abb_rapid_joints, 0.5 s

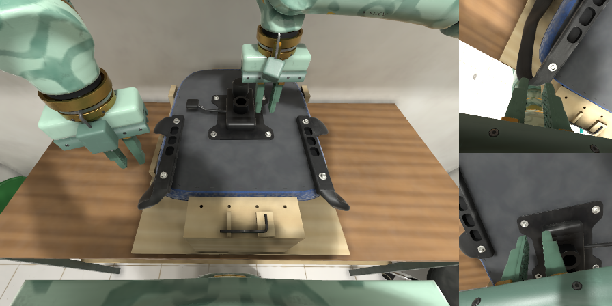R joints 111 24 -95 98 138 -109 107, 458 -79 1109, 0 0 -100, -2 100 0, 19. L joints 121 49 -99 136 -104 103 -110, 319 172 1110, 0 0 -100, 30 -96 0, 20. Torso joints 360. Base. Head 0 54. Camera 132 -1 1387, 58 0 -81, 0 -100 0
T_ROB_R: MoveAbsJ [110.8,24.4,-94.9,97.9,138.2,-108.8,106.9], vmax, fine, tool0;
T_ROB_R: g_MoveTo 19.0;
T_ROB_L: MoveAbsJ [121.1,48.9,-99.1,135.9,-103.6,103.1,-110.0], vmax, fine, tool0;
T_ROB_L: g_MoveTo 20.0;
Set_torso [360.3];
Set_base [0.0,0.0,0.0];
Set_head [0.1,54.3];

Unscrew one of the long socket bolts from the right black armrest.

T_ROB_R: MoveAbsJ [110.9,24.1,-95.0,98.0,138.2,-108.8,107.2], vmax, fine, tool0;
T_ROB_L: MoveAbsJ [121.1,49.2,-99.2,136.0,-103.7,103.2,-110.3], vmax, fine, tool0;
Set_base [13.8,-25.7,-0.4];
